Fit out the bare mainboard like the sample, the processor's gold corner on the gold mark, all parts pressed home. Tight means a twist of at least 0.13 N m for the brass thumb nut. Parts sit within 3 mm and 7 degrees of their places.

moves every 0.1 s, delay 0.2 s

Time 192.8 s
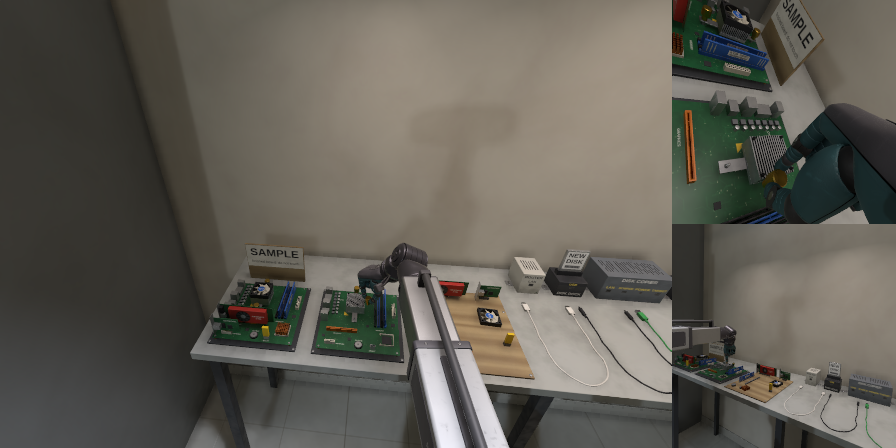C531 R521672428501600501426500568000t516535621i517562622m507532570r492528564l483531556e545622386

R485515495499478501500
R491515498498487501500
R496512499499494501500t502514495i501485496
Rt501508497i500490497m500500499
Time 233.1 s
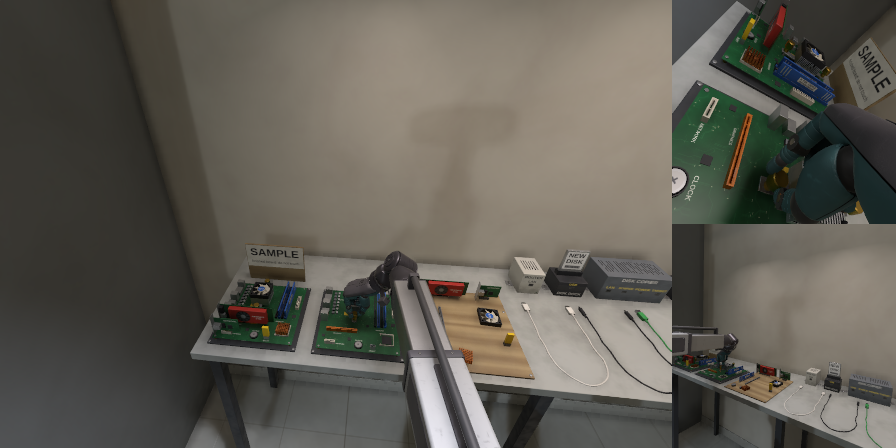C531 R513684425499600499408499538000t506536623i524555621m506535581r492531574l482532565e543633393

Rt514517493i496487495
R501501501t514518492
Rt513519491i496485494
Rt511520491
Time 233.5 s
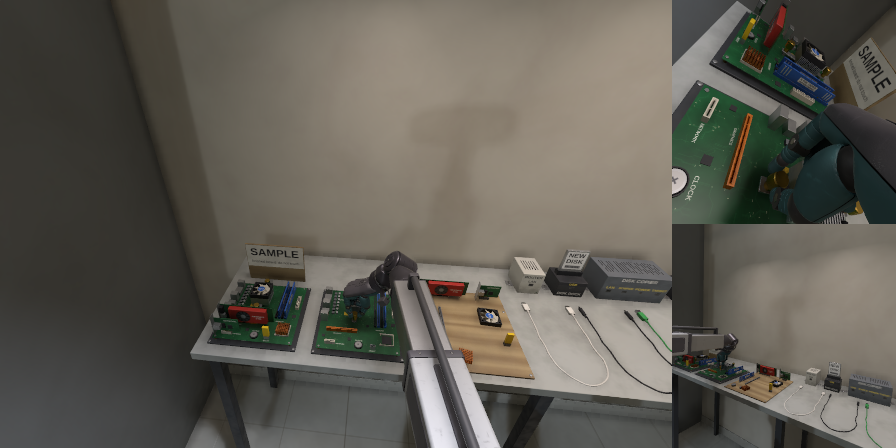C531 R513684425498600499408499538000t512534623i522558622m506534581r492531574l482532565e543633393

Rt509521491
hold
Rt499498499i498504500
Rt498495500i498507501
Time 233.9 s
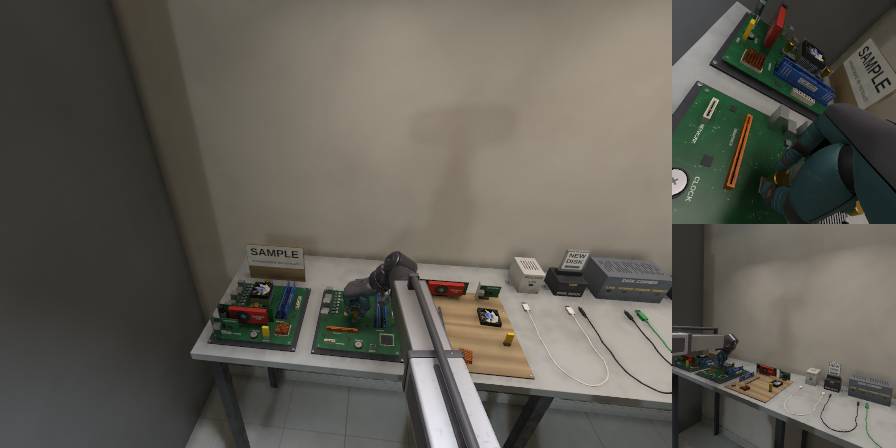C531 R513684425498600499408499538000t520535622i517560622m506534581r492531574l482532565e543633394

Rt496495500i499506500
Rt492497500i504503500
Rt488501500i510499500
Rt487505500i513495500
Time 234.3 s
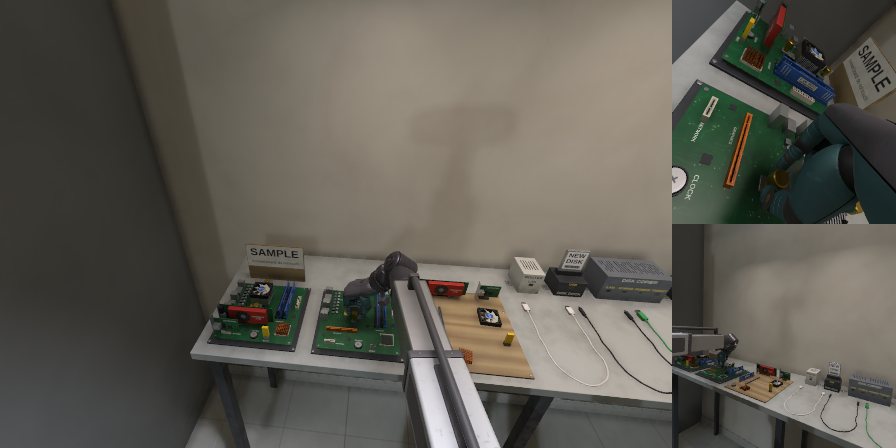C531 R513684425498600499408499538005t516530622i517566622m506534581r492531574l482532565e543633394

Rt492507500i509493500
Rt501510499i501490498
Rt509515497i494485496
Rt513518495i492482494
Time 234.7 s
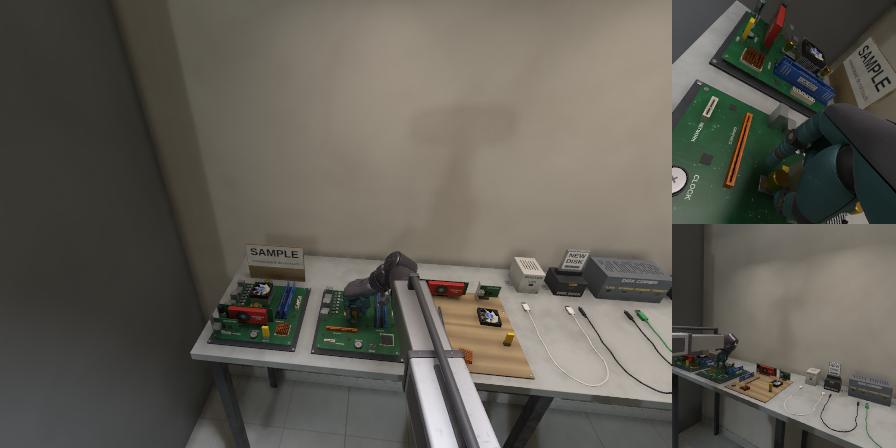C531 R513684425498600499408499538000t504536622i529559622m506535581r492531574l482532565e543633393

Rt514513497i494488496
Rt514514496
Rt514515495
Rt514517493i496488495
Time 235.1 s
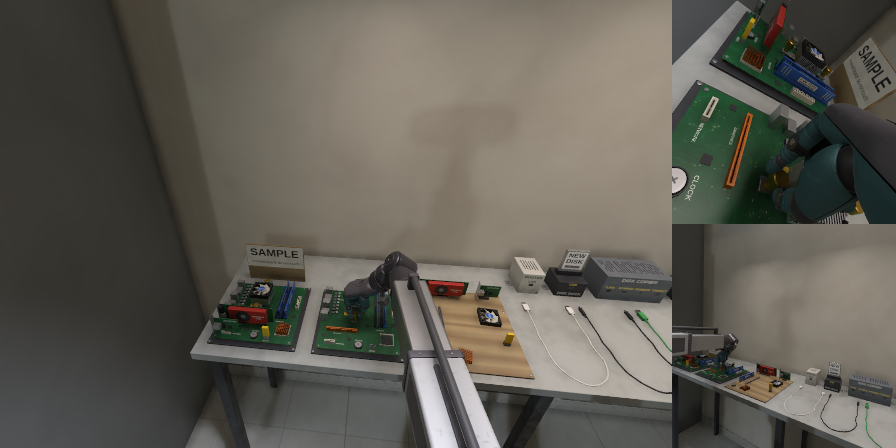C531 R513684425499600499408499538000t507536623i524555621m506535581r492531574l482532565e543633393

Rt514518492i496487495
Rt514519491i496485494
hold
R501500501t510521491
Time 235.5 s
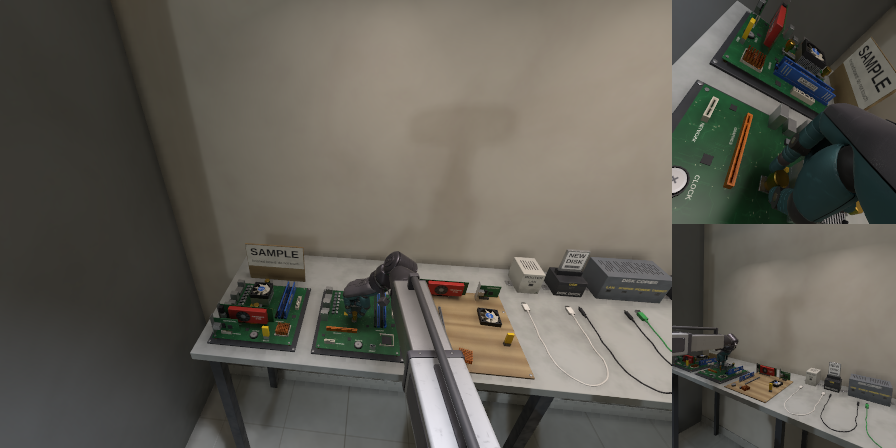C531 R513684425499600499408499538000t512534623i520559622m506534581r492531574l482532565e543633393

hold
Rt499499499i498503500
Rt498495499i498506500
hold
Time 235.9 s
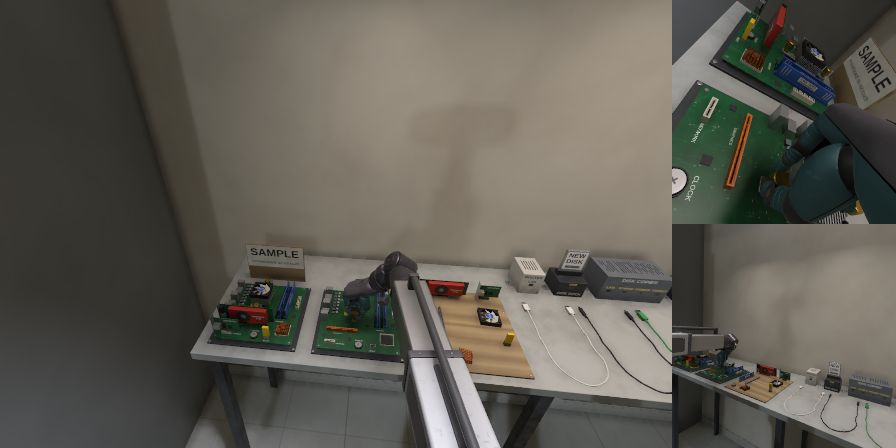C531 R513684425498600499408499538000t519534622i517561622m506534581r492531574l482532565e543633394

Rt495496500i503503500
Rt490500500i508500500
Rt487504500i512497500
Rt488506500i510495500
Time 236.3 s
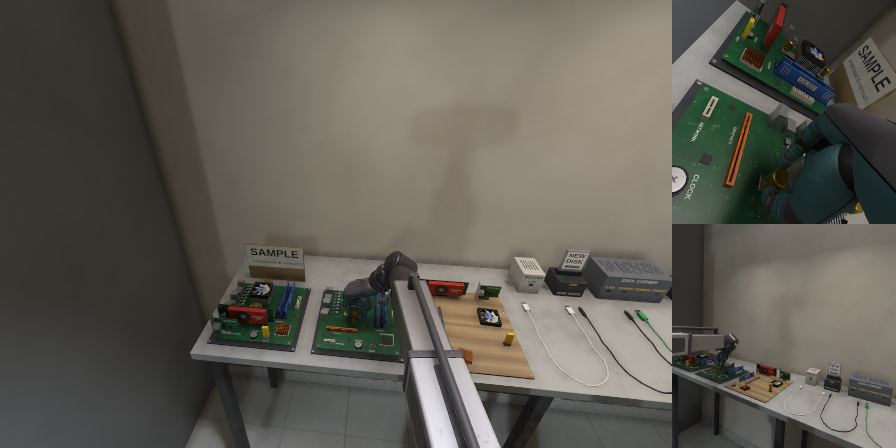C531 R513684425498600499408499538005t511530622i521565622m506534581r492531574l482532565e543633393

Rt496508500i504492500
Rt506513498i497487497
Rt513518496i493482495
Rt516514497i494487496
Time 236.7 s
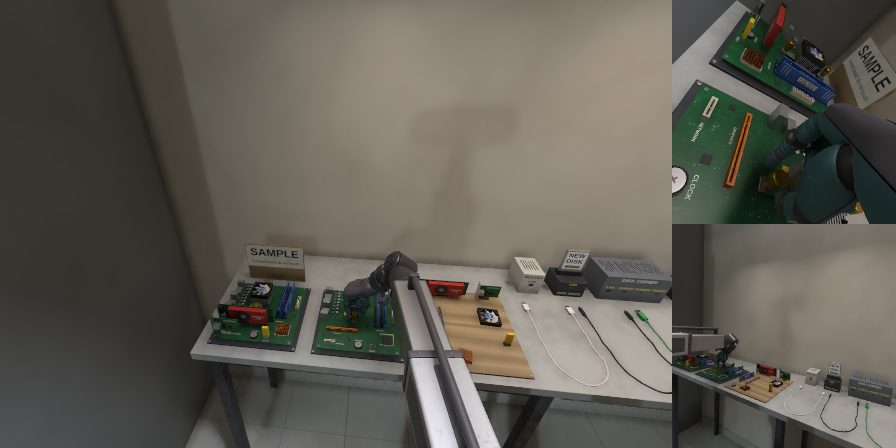C531 R513684425498600499408499538000t505537622i527555621m506535581r492531574l482532565e543633393

hold
Rt514514495
Rt514516494i495488495
Rt514517493i495487495
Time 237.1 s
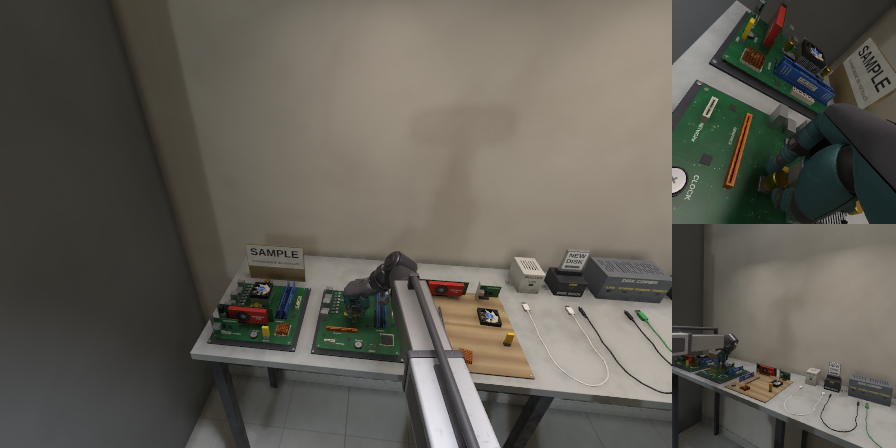C531 R513684425499600499408499538000t507536623i525555621m507535581r492531574l482532565e543633393

Rt514518492
Rt512519491
Rt511520491i498482494
hold
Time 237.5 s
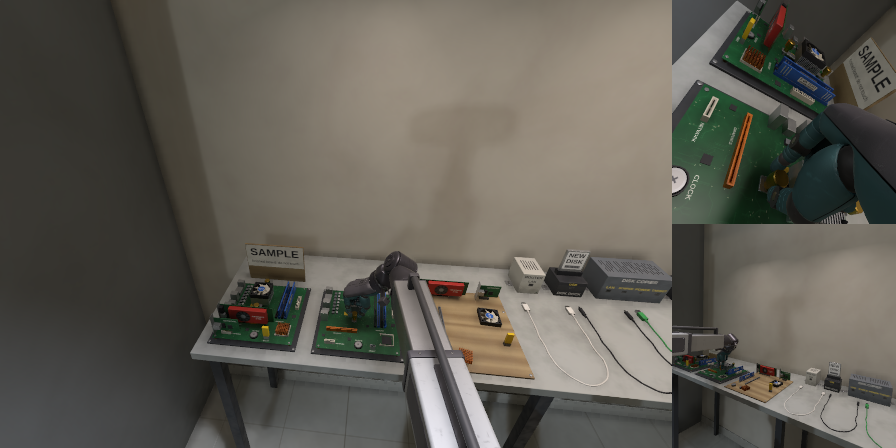C531 R513684425499600499408499538000t513534623i521559622m506534581r492531574l482532565e543633394

Rt503500499i496503500
Rt501498499i498505500
Rt500496499i498507500
Rt498497500i501504500
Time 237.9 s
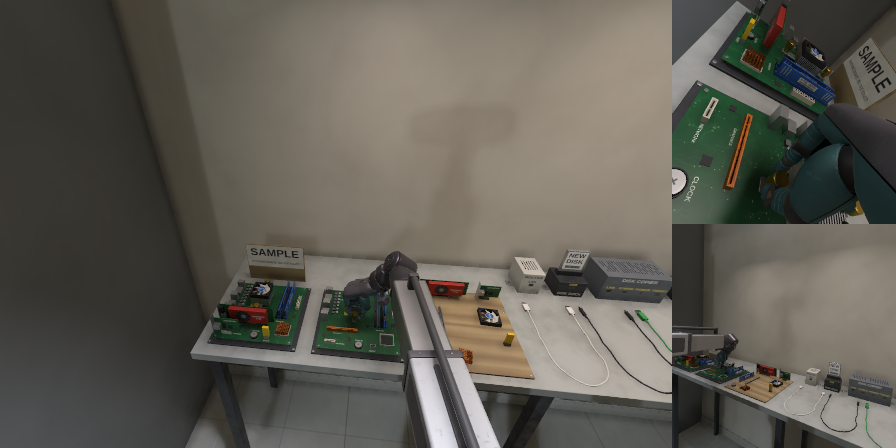C531 R513684425498600499408499538002t518532622i516563622m506534581r492531574l482532565e543633393

Rt493498500i506502500
Rt488502500i511498500
Rt487506500i512495500
Rt493508500i507493500
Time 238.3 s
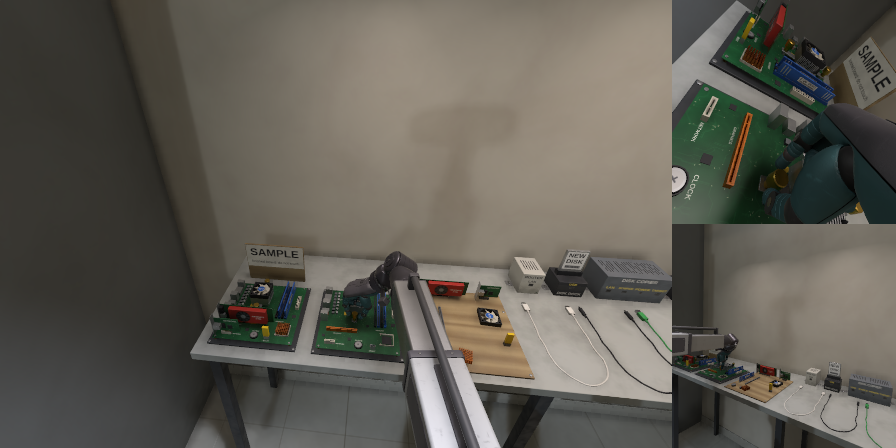C531 R513684425498600499408499538004t508531622i524565622m506534581r492531574l482532565e543633393

Rt502511499i499489499
Rt510516496i493484495
Rt513519494i492482493
Rt515513497i495488496
